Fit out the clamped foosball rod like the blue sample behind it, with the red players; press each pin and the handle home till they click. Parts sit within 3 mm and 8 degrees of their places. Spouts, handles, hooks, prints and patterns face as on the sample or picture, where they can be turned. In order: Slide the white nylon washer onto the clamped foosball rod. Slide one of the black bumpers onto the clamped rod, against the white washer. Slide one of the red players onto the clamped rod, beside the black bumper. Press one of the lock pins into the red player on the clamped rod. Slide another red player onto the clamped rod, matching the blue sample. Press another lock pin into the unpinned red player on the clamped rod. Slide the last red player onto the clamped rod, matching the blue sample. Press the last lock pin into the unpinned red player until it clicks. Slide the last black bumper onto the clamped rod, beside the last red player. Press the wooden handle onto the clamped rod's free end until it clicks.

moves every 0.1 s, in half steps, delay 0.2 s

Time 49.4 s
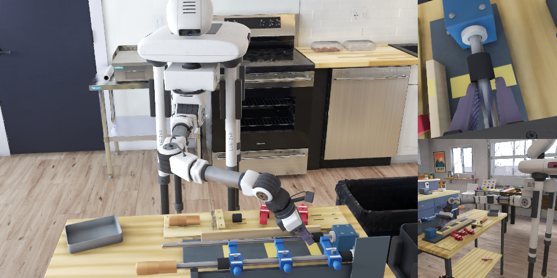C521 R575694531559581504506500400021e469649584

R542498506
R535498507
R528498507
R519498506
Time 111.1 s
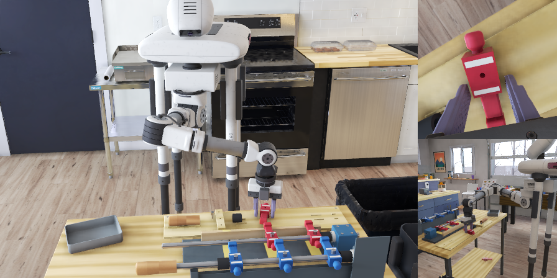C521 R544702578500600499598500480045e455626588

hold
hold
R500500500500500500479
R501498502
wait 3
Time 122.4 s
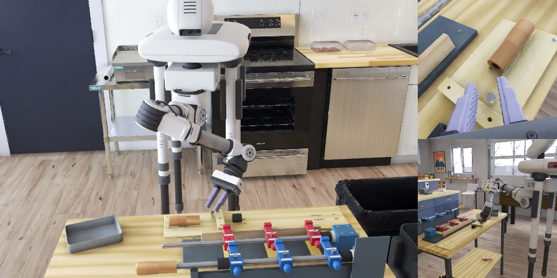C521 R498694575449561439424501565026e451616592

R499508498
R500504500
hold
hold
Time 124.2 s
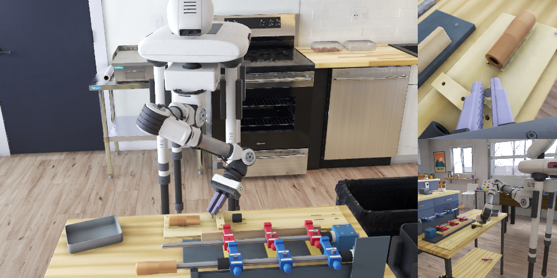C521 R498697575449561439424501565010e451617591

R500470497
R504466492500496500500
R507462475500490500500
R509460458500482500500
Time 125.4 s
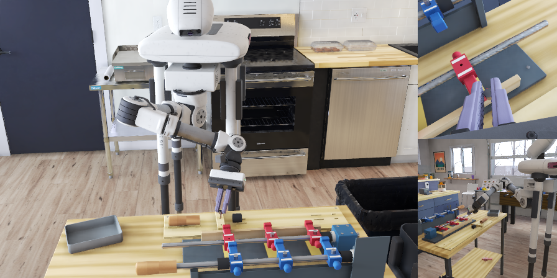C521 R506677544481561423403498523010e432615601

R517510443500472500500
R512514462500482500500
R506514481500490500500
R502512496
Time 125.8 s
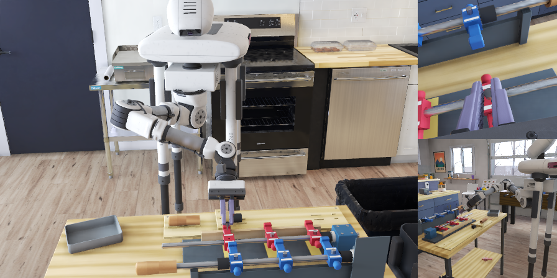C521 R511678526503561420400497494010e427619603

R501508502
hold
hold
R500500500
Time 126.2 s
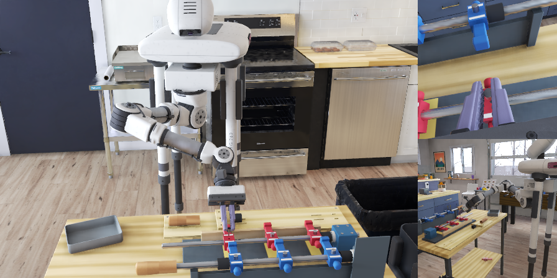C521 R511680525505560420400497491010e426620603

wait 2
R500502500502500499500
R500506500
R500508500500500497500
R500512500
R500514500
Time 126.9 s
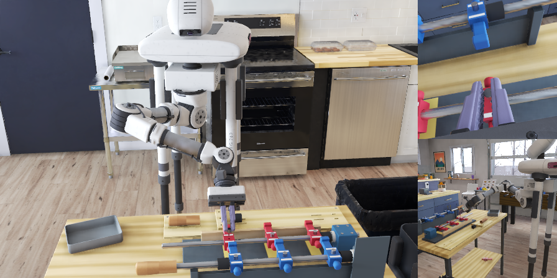C521 R511680525506561421400498491010e426620603

R500512500
R500512500
R500512500
R500512500
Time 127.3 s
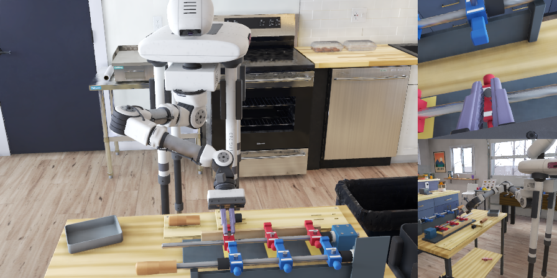C521 R511683525506561421400499491010e426623602

R500512500
hold
hold
hold
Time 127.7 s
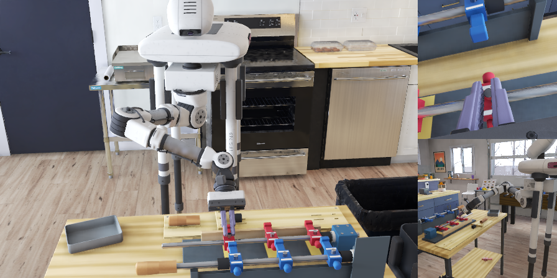C521 R511684525506560421400499491010e426624602

R500500500500500500500
hold
hold
hold
R500500500500500500510
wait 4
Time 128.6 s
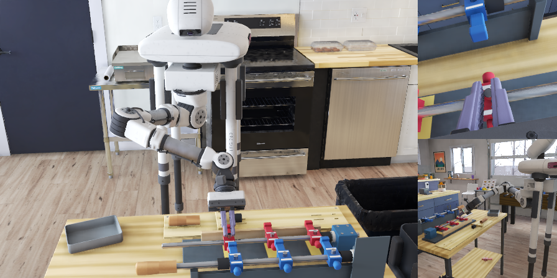C521 R511684525506560420400499491010e426624602

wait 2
R500494500
R501490502
R500486503
R500486503
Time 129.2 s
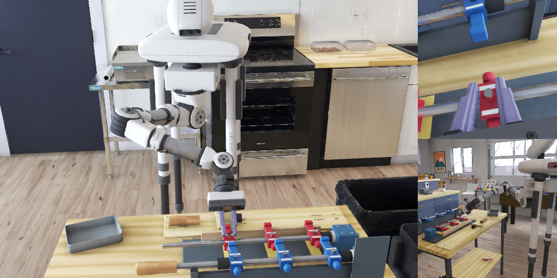C521 R512684525506560421400499491020e426623602

R500492500
hold
hold
hold
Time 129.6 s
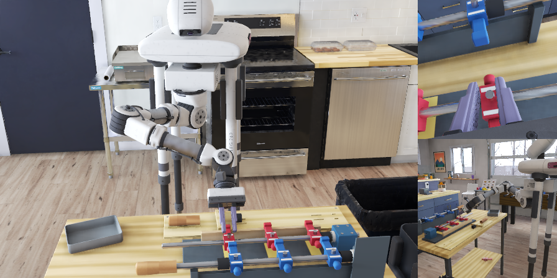C521 R511681525506560420400499491020e426622603

R500500500500500500479
hold
hold
hold
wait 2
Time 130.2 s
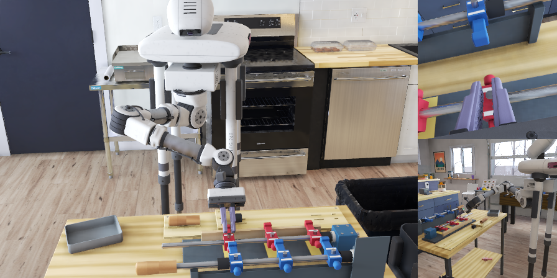C521 R512681525506560421400499491000e426622602

R500502500
R500508500
R500514500
R501520502
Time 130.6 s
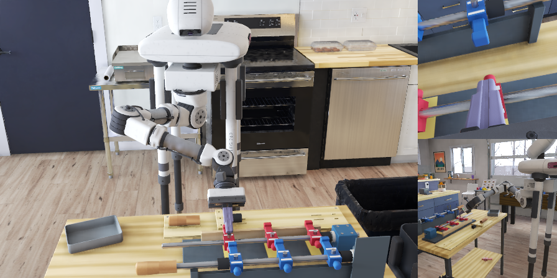C521 R512682525506560420400499491000e426623602

R500530503
R498536501
R497536500
R498536501
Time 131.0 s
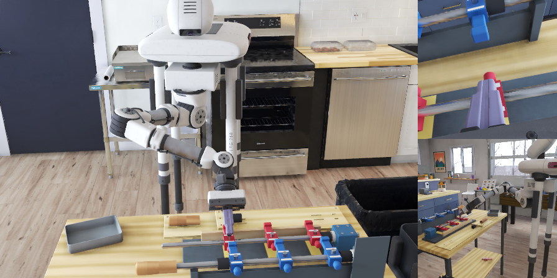C521 R512684525507559419400499491000e426625602

hold
hold
R496528498510502500500e503500498
R496514498e503488500
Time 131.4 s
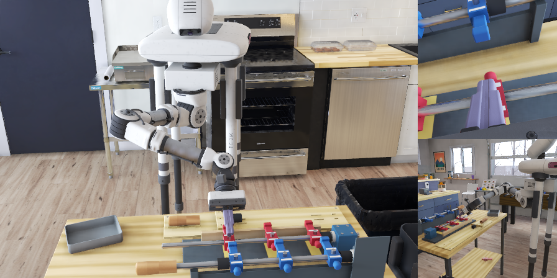C521 R512684525507557418400499491000e426626602

R498502497
R499490498
R500484500
hold
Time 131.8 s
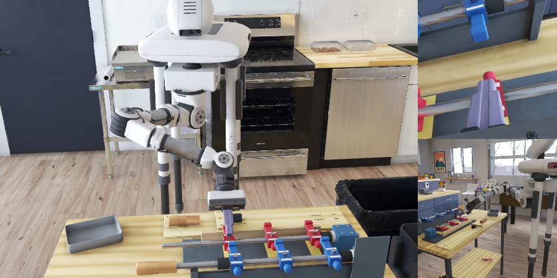C521 R512683525506560420400499492000e426624602

hold
hold
R501496504500498500540
R501492512501494502540
R504490522502484503540
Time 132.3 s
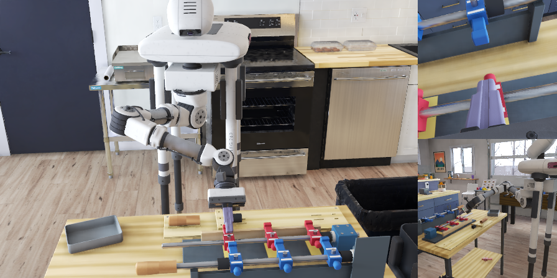C521 R512682525506561421400499492000e426623602

R507490530504474505540
R510494540506464505540e469472535
R513496548506454505538e468462544
R514502552508448507500e462482543
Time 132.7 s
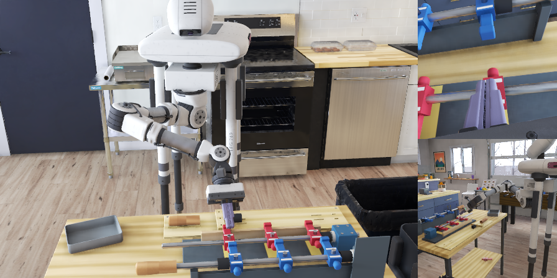C521 R513680530514562423402497480007e422620606

R515506554509446508500e463500537
R515508554509444508500e465510533
R514508557506444508500e471514529
R512510556506444508500e478510524
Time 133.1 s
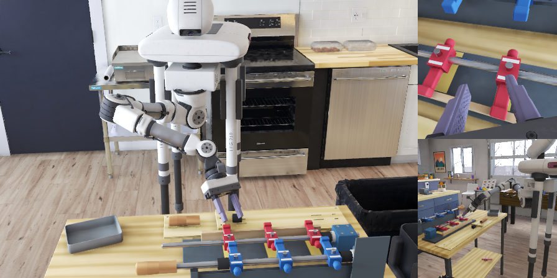C521 R516680542538569438419493442045e413616616

R512512556509444508500e485506516
R512514556509444508500e488520507
R513516558509444508500
R510520557507444510500
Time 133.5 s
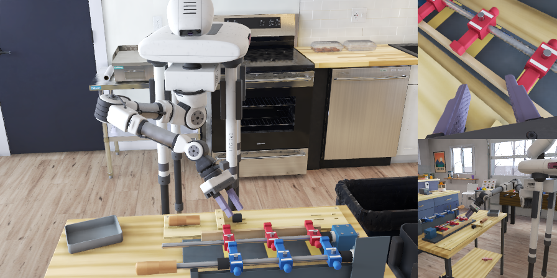C521 R518682553553574459445493417045e410618620

R507520557507444510500
R505518551508452507500
R505516541506460505500
R504512529504470505500
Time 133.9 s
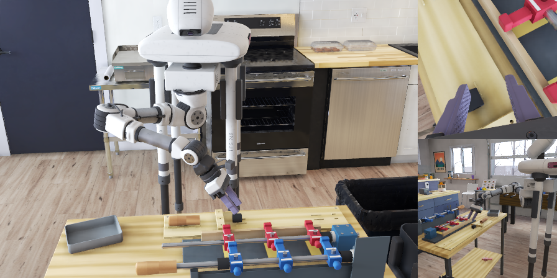C521 R520687567559580490488497401045e408630618

R501506519502482503500
R500502510501492502500
hold
R500502500
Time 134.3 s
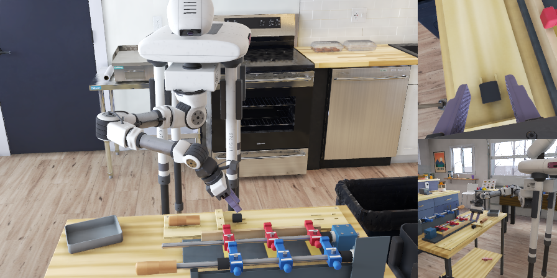C521 R521689572557582504507499400045e409633616

hold
hold
hold
R500500500500500497500
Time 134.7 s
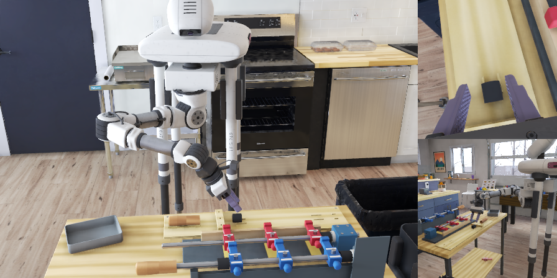C521 R521689572557582504508499400045e409633616

R502502499501500492500
R502504499503500483500
R502506499502500476500
R502512499501500474500
R500520500501500477500
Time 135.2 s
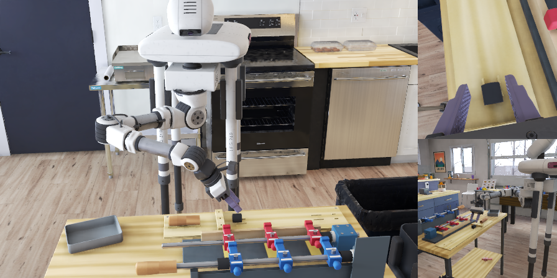C521 R521690572562578505508500400045e407638617

R500530500501500482500
R500536500501500487500
R500534500
R500528500
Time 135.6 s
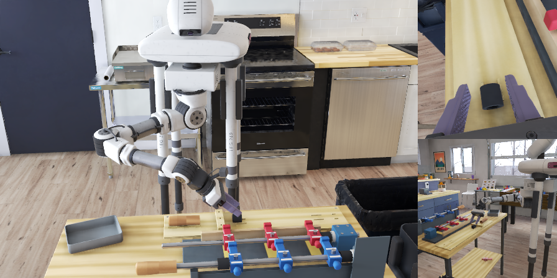C521 R521695572575565506508500400045e404655623

R500520500
R500512500
hold
hold
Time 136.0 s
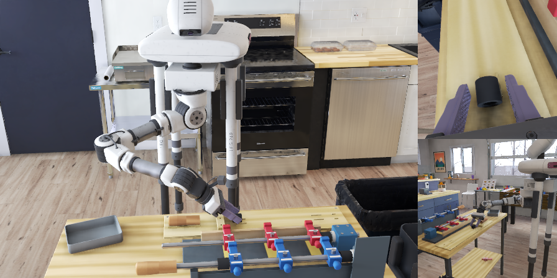C521 R521700572576565505508499400045e404657624

hold
hold
hold
R501502502500500500476
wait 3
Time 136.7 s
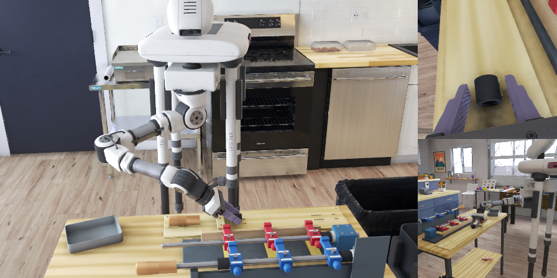C521 R521701572576565505508499400045e404657624

hold
hold
hold
hold
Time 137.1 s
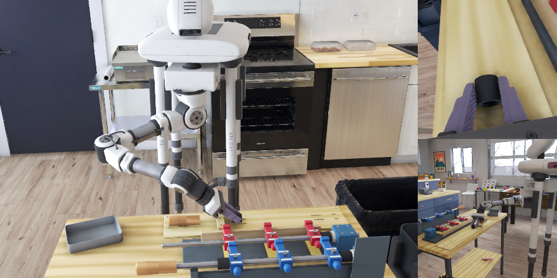C521 R521701572576565505508499400028e404657624

R500494500500500500490
R499486498
R495474496
R487464492
R473456483
R457454472
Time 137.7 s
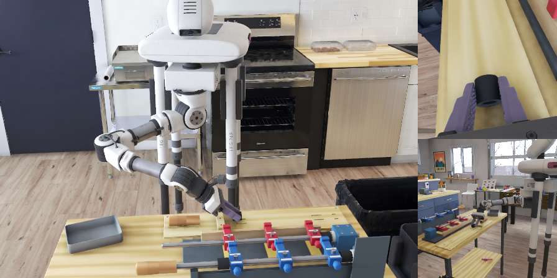C521 R521698572576565505508499400028e404656624

R438460459
R420468449
R412478445
R410484442
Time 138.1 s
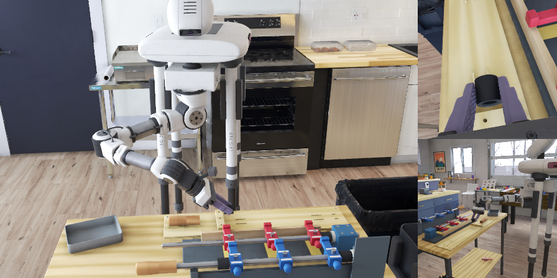C521 R509688565576565505508499400028e401653627

R409490440
R409492440
R407498442
R406500440
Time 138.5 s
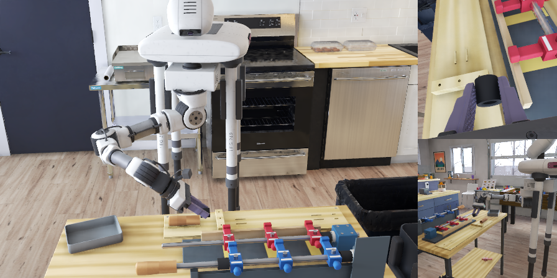C521 R489684552576564506508500400028e401653628

R406504440
R409510440
R417516442
R430522442
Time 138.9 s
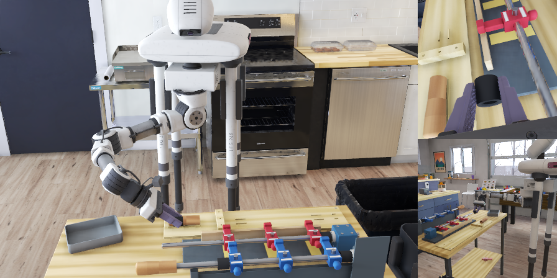C521 R469684539576564506508500400028e404653623

R451526447
R471528454
R492526466
R505522476
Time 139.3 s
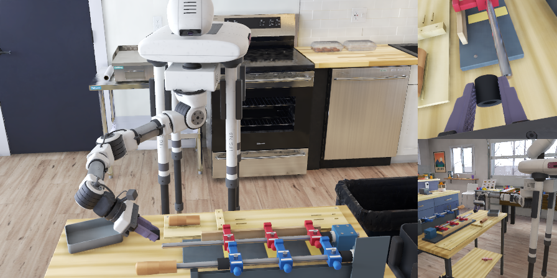C521 R456688529577564506508500400028e409653616

R509514486
R508506491
hold
hold
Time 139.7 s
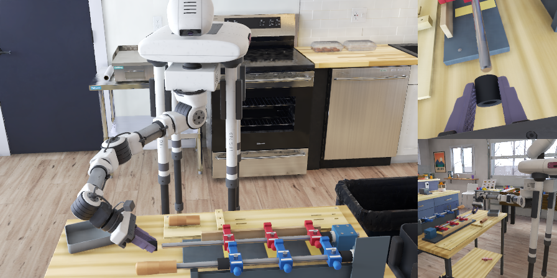C521 R456693523576564506508500400028e414654611

hold
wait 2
R503500500
R506498501
R508498501
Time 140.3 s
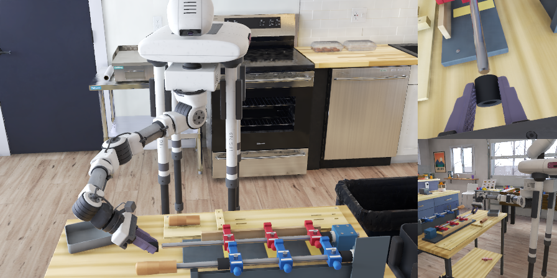C521 R456693523576565506508500400028e415654610

R511498502
R517500503
R521500502
R528500501e499494498
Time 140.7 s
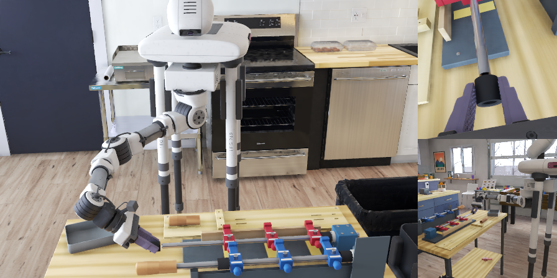C521 R459692523576565506508500400028e414655611

R534500502
R538498504
R540500503
R531500502
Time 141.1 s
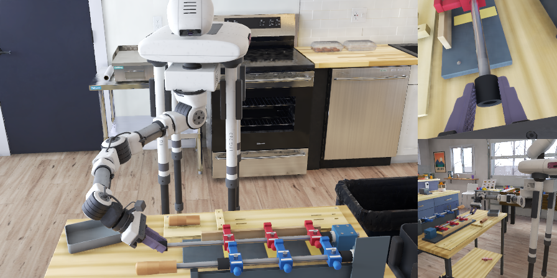C521 R464692524576565506508500400028e414654611

R521500502
hold
hold
R503500500
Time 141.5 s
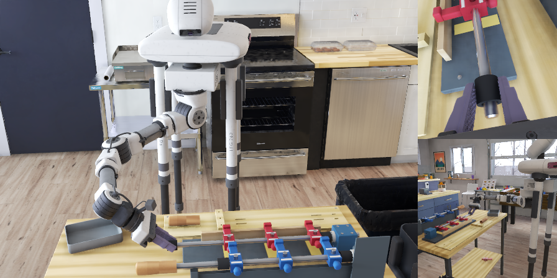C521 R471692524576565506508500400028e414654611

hold
hold
R503500500500500500514
hold
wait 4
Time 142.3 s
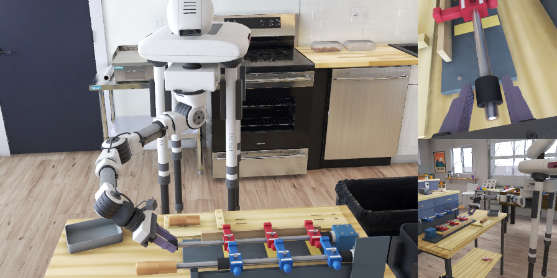C521 R471692524576565506508500400042e414654611

R494500499
R489502498
R479504498
R469506498
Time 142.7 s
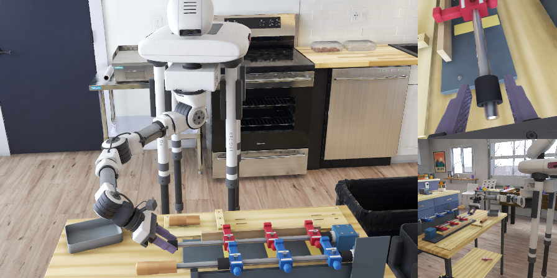C521 R470693524576565506508500400042e414655611

R469506498
R474506499
R484504499
R492502499
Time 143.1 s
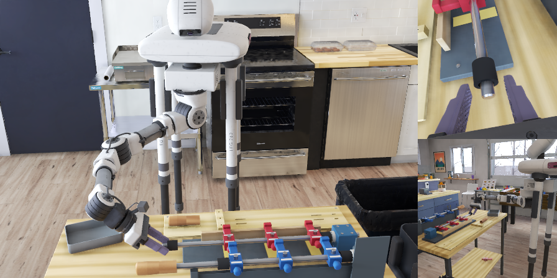C521 R464694524576565506508500400042e414655611

hold
hold
R500500500500500500478
hold
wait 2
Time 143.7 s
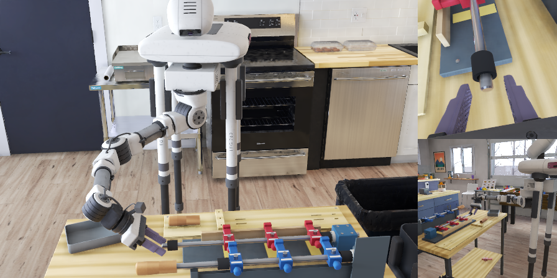C521 R463694523576565506508500400042e414655611

hold
hold
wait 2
R510500500
R521500502
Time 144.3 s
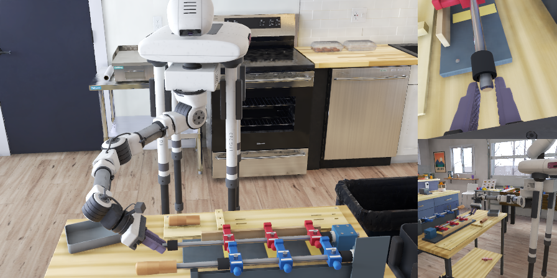C521 R463694523576565506508500400020e414655611

R540500503
R561500505
R585500507
R609500509
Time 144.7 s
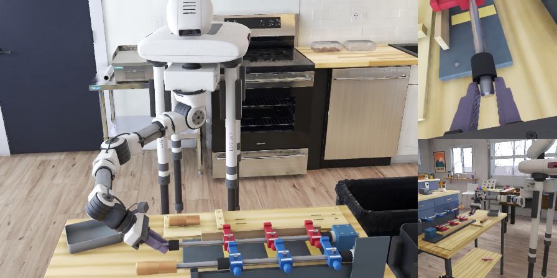C521 R466694524575566504506500400020e413655612

R622500510
R622502510
R617502511
R610502511
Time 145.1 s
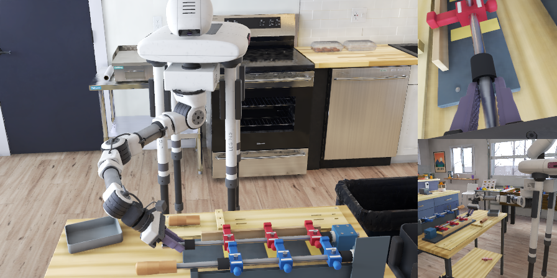C521 R479694524575566504506500400020e414655611

R598500512
R586502512501496494500
R572502509e517500485
R562502509e515502487
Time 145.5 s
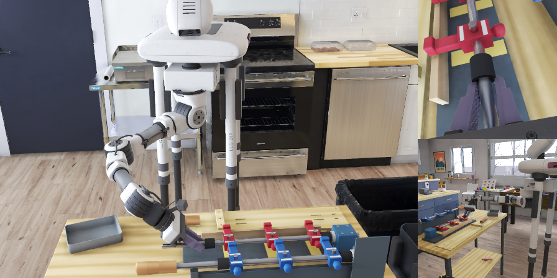C521 R493694525575566504506500400020e418656608

R553500508
hold
R538500507
R530502507
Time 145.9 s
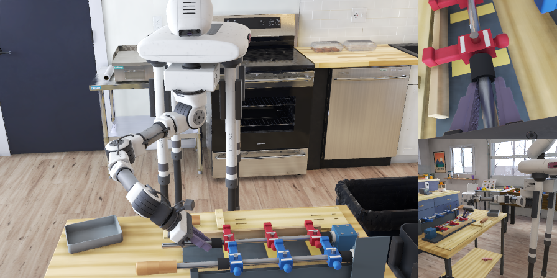C521 R497694525575566505506500400020e418655607

R525502507
R518502504
R515500504
R512500503
R512500503
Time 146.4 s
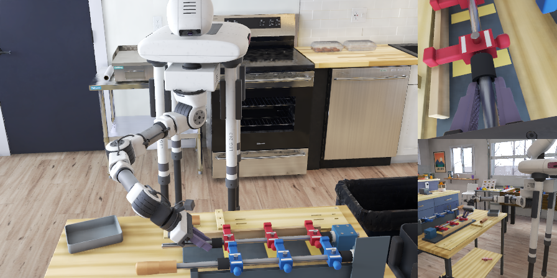C521 R497694526575566505507500400020e418655607

hold
R511500502
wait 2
R517500503
R524500502
R535500504500498500500
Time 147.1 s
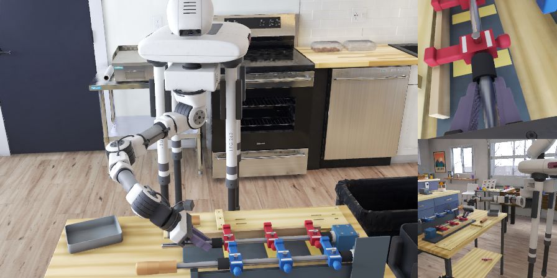C521 R497694526576565505507500400020e418656607

R541500505500496500500
R542500506
hold
R540502508
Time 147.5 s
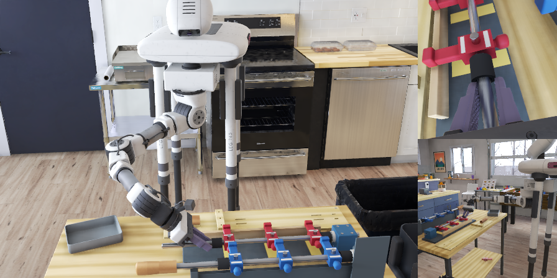C521 R497694525574567505507500400020e418655606

R538502507
R529502506
R519500506
R512500506
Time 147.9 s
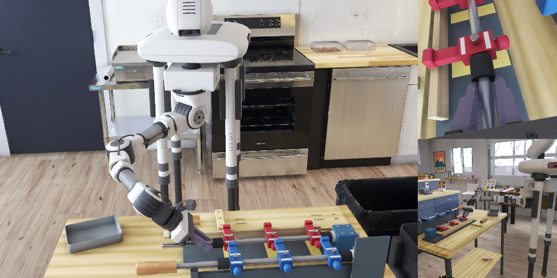C521 R497694526574567505508500400020e419655606

R507502502
R507502502
hold
hold
